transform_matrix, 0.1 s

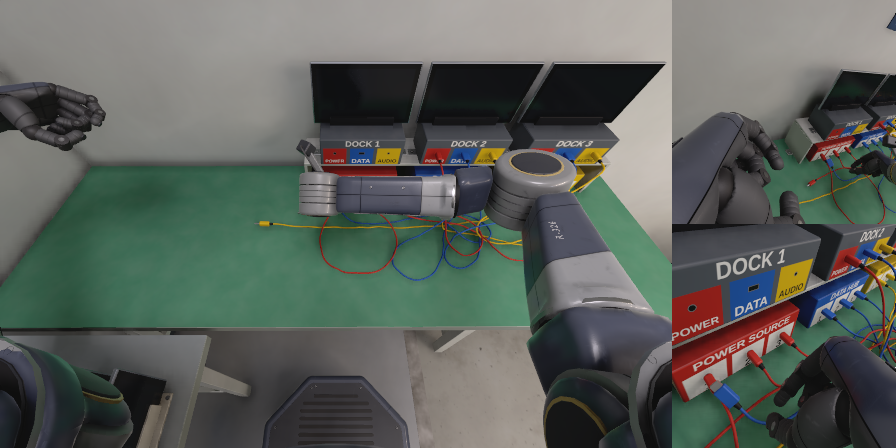R 551 -21 894, 37 20 -91, 49 -87 0, 0, tips 15 35 123, 16 57 124, 6 44 73, -10 40 65, -21 39 59. L 479 386 1139, -16 -82 -56, -98 19 0, 12, tips 18 -28 107, 17 -66 108, 6 -43 74, -10 -40 66, -21 -39 59. Base. Head 0 54. Camera 107 2 1408, 59 0 -81, 0 -100 0
right matrix: 0.789 0.491 0.369 0.551 0.446 -0.871 0.205 -0.021 0.422 0.003 -0.907 0.894; gripper: 0.000; thumb: 0.015 0.035 0.123; index: 0.016 0.057 0.124; middle: 0.006 0.044 0.073; ring: -0.010 0.040 0.065; little: -0.021 0.039 0.059
left matrix: -0.101 -0.982 -0.159 0.479 -0.547 0.189 -0.815 0.386 0.831 0.005 -0.557 1.139; gripper: 0.012; thumb: 0.018 -0.028 0.107; index: 0.017 -0.066 0.108; middle: 0.006 -0.043 0.074; ring: -0.010 -0.040 0.066; little: -0.021 -0.039 0.059
base: 0.000 0.000 0.000
head: 0.002 0.942

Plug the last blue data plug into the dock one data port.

right gripper: 0.006; thumb: 0.015 0.032 0.125; index: 0.015 0.062 0.126; middle: 0.006 0.044 0.074; ring: -0.010 0.040 0.066
left matrix: -0.101 -0.982 -0.159 0.479 -0.548 0.189 -0.815 0.386 0.830 0.005 -0.557 1.139; index: 0.018 -0.066 0.108; middle: 0.006 -0.044 0.074; little: -0.021 -0.040 0.059
head: -0.001 0.940
